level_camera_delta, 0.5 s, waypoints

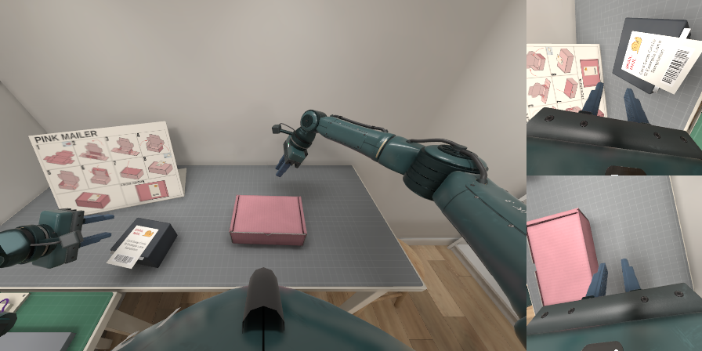R 59 415 488, -43 90 2, 2 -1 100, 26. L -424 417 259, 14 71 70, -12 71 -69, 38. Base. Head 0 42. Camera 1407, 0 67 74, 100 0 0

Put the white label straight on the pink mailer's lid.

R500500500500500500500 L500500500500500499500 B466488500 E500500
